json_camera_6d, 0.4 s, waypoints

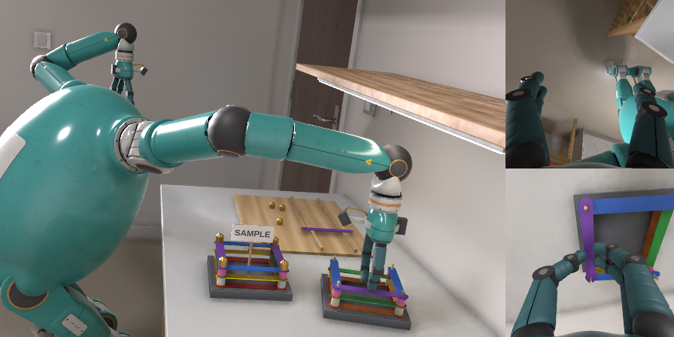R 232 217 1067, -11 96 25, 9 -24 97, 8, tips 0 -13 145, 12 12 146, -12 12 146. L -440 -215 1842, -11 96 24, 57 26 -78, 126, tips 0 75 145, 12 -74 147, -12 -74 147. Base. Camera 537, 11 -96 -25
{"right": {"position": [0.232, 0.217, 1.067], "rotation": [-0.990, -0.126, 0.065, 0.094, -0.239, 0.966], "gripper": 0.008, "thumb": [0.000, -0.013, 0.145], "index": [0.012, 0.012, 0.146], "middle": [-0.012, 0.012, 0.146]}, "left": {"position": [-0.440, -0.215, 1.842], "rotation": [0.816, -0.054, 0.576, 0.569, 0.257, -0.782], "gripper": 0.126, "thumb": [0.000, 0.075, 0.145], "index": [0.012, -0.074, 0.147], "middle": [-0.012, -0.074, 0.147]}, "base": [0.000, 0.000, 0.000]}

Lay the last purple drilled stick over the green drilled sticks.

{"right": {"position": [0.232, 0.186, 1.114], "rotation": [-0.989, -0.134, 0.054, 0.087, -0.248, 0.965], "gripper": 0.008, "thumb": [0.000, -0.013, 0.145], "index": [0.012, 0.012, 0.146], "middle": [-0.012, 0.012, 0.146]}, "left": {"position": [-0.440, -0.215, 1.842], "rotation": [0.815, -0.057, 0.576, 0.568, 0.266, -0.778], "gripper": 0.126, "thumb": [0.000, 0.075, 0.145], "index": [0.012, -0.074, 0.147], "middle": [-0.012, -0.074, 0.147]}, "base": [0.000, 0.000, 0.000]}
